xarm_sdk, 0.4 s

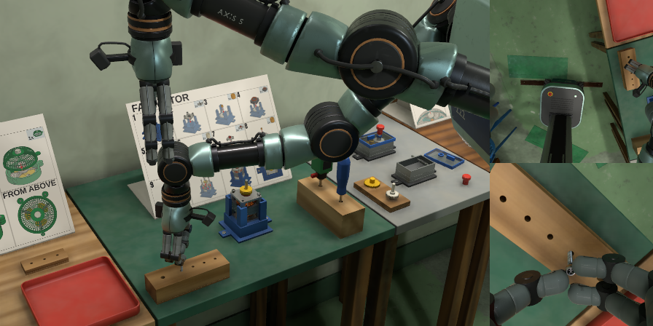R 580 -273 77, 0 0 -100, 40 92 0, 0, tips 0 -11 130, 12 9 131, -12 4 129. L 619 -3 524, 1 -2 -100, 5 -100 2, 126, tips 0 75 145, 12 -74 147, -12 -74 147. Base. Camera 630 883 964, -14 -86 -49, -99 16 1
right.set_servo_cartesian([579.9, -272.9, 77.4, -180.0, 0.0, 156.4])
right.set_gripper_position(1)
right.move_thumb(0.0, -10.6, 129.6)
right.move_index(11.5, 9.0, 131.4)
right.move_middle(-11.5, 4.3, 129.0)
left.set_servo_cartesian([618.5, -3.1, 523.8, 178.8, -0.7, 3.2])
left.set_gripper_position(850)
left.move_thumb(0.0, 75.1, 145.5)
left.move_index(11.5, -74.0, 146.6)
left.move_middle(-11.5, -74.0, 146.6)
base.move(0.0, 0.0, 0.0)

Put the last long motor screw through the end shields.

right.set_servo_cartesian([580.5, -272.9, 81.1, -180.0, 0.1, 156.4])
right.set_gripper_position(0)
right.move_thumb(0.0, -5.9, 126.8)
right.move_index(11.5, 3.8, 128.4)
right.move_middle(-11.5, 4.1, 128.9)
left.set_servo_cartesian([616.3, -2.6, 522.1, 179.0, -0.6, 3.0])
left.move_thumb(0.0, 75.1, 145.4)
left.move_index(11.5, -74.1, 146.5)
left.move_middle(-11.5, -74.1, 146.5)
base.move(-0.1, 0.0, 0.0)
